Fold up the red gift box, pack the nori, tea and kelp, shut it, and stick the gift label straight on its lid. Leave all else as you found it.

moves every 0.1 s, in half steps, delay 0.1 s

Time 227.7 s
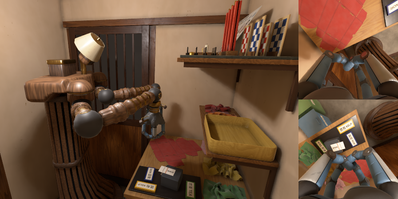C515 R511619475500600500493500600000t500505640i507498657m499514668r495496658e442560398 L516629573500600500506500400115t500495641i502497657m500360661r472500679e430563516

Rm500512506
Rm500513505
Rm500513505
Rm500513504
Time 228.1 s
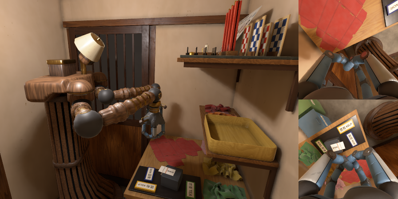C515 R511619475500600500493500600005t500507641i507498657m500531677r495496657e442560398 L516629573500600500506500400115t500494641i502497657m500360661r472500679e430563516

Ri504504370m500513504
Rm500514503
R496496503m500514503
R495496503m500514502
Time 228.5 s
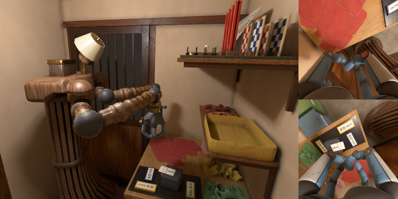C515 R511619475500600500493500600020t500507640i507498657m500547682r495496657e442560398 L516629573500600500506500400114t500494641i502497657m500360661r472500679e430563516

Rm500514502
Rm500514501
Rm500514500
Rm500514500
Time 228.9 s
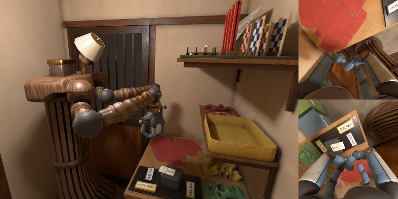C515 R511619475500600500493500600037t500508640i508498656m500564685r495496656e442560398 L516629573500600500506500400114t500494641i502497657m500360661r472500679e430563516

R498494502m500514499 L496496503
R496486503t500483523m500514499e502492500 L496488503e502492502
R496476503m500514498e502480500 L498476502e504480501
R496466503m500514498e502470500 L498466502e504468501
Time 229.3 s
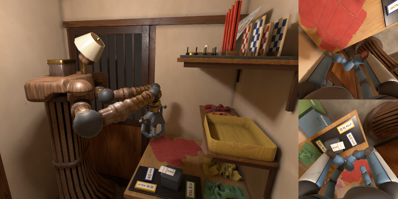C515 R511618475499600500493500600053t500508640i509498654m500581684r495496654e442559398 L516628573500600500506500400115t500495641i502497657m500360661r472500679e430562516

R496458503m500514497e502462500 L496458503e502460502
R498448502m500514497e502456502 L496450503e502454502
R498440502m500514496e502452502 L496442503e502450502
R496444503m500514495e502454502 L498444502e502452502
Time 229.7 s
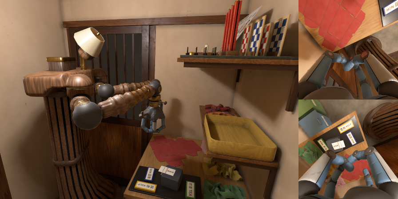C515 R511609475500600500493500600071t500508638i509499654m500598682r495497654e442550398 L516619573500600500506500400115t500495641i502497657m500360661r472500679e430553516

R496452503m500514495e502458500 L498452502e504458501
R498454502m500514494e502460500 L498454502e504460501
R498454502m500514494e502460500 L498454502e502458502
R498458502m500513493e500462500 L496458503e502460502
